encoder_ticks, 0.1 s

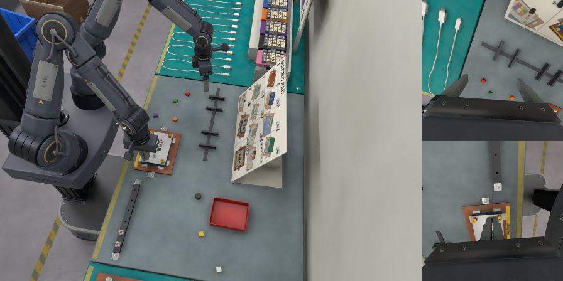R joints -75 62 -65 126 55 43 65, 330 -78 888, 0 -1 -100, -100 0 0, 3. L joints -4 33 -19 97 -13 47 17, 477 299 927, 1 0 -100, 34 -94 1, 110. Torso joints 539. Base. Camera 636 -608 1912, -7 53 -85, 99 16 2
1191,2749,1313,3481,2679,2538,2786,3,2001,2422,1835,3155,1902,2588,2236,110,539,0,0,2048

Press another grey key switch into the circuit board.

1139,2797,1340,3415,2689,2581,2889,0,2002,2422,1835,3155,1903,2588,2236,110,538,0,0,2048
